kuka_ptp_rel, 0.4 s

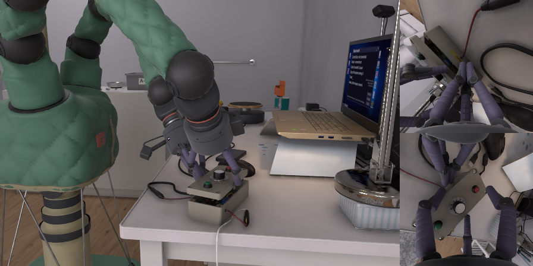R joints 33 40 14 72 22 53 -29, 582 -370 76, 19 54 -82, 27 77 58, 83. L joints -42 55 50 44 -65 12 150, 539 -345 32, 44 -43 -79, -63 48 -61, 2. Torso joints 155. Camera 616 -1028 300, -12 97 -22, 99 12 0

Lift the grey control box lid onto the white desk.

R: PTP_REL {A1 -0.98, A2 0.24, A3 -0.41, A4 -0.62, A5 0.14, A6 0.00, A7 1.94}
R: GRIP(68.9)
L: PTP_REL {A1 -0.27, A2 -3.09, A3 2.97, A4 0.34, A5 -1.00, A6 0.02, A7 1.26}
L: GRIP(0.0)
